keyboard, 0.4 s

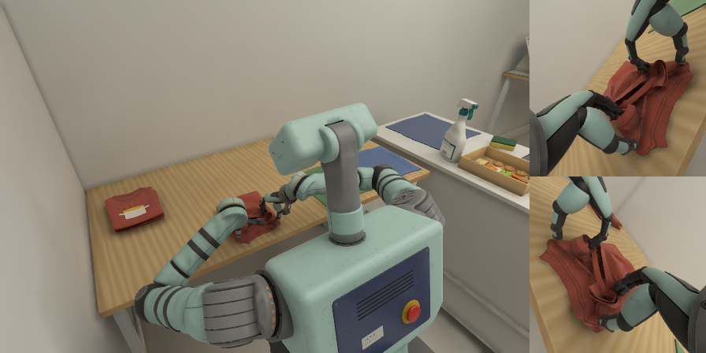R -8 706 834, -9 99 8, -77 -12 62, 46, tips 13 10 104, 17 69 106, 3 69 105. L -120 706 768, -2 99 12, 19 12 -97, 47, tips 13 -9 105, 18 -69 105, 4 -69 105. Base. Camera 1523, -2 55 84, 100 4 0

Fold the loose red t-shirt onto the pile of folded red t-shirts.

R> d2 f1 s5 k3 l3 L> d4 f1 s6 k4 l1
